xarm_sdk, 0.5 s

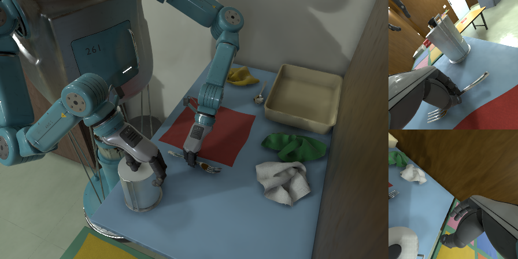R 511 -172 1033, 0 0 -100, 96 26 0, 49, tips 15 15 124, 21 79 125, 4 79 125. L 438 53 825, 0 0 -100, -36 93 0, 2, tips 15 -37 124, 22 -53 126, 5 -54 126. Base. Camera 889 -395 1582, -50 51 -70, 71 70 0
right.set_servo_cartesian([511.0, -171.5, 1032.6, -179.9, 0.0, 105.3])
right.set_gripper_position(434)
right.move_thumb(15.1, 15.0, 124.2)
right.move_index(21.1, 79.1, 125.3)
right.move_middle(4.2, 78.9, 125.1)
left.set_servo_cartesian([438.4, 53.1, 825.0, 180.0, -0.2, -159.2])
left.set_gripper_position(16)
left.move_thumb(15.4, -36.7, 124.4)
left.move_index(21.9, -53.0, 125.7)
left.move_middle(4.9, -54.0, 125.8)
base.move(0.0, 0.0, 0.0)

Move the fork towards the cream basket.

right.set_gripper_position(433)
right.move_thumb(15.6, 14.7, 124.4)
right.move_index(21.1, 78.9, 125.3)
right.move_middle(4.2, 78.8, 125.1)
left.set_servo_cartesian([439.0, 62.5, 858.1, 180.3, 0.0, -155.1])
left.set_gripper_position(3)
left.move_thumb(17.9, -55.4, 117.0)
left.move_index(20.0, -39.6, 120.4)
left.move_middle(4.9, -47.0, 122.5)
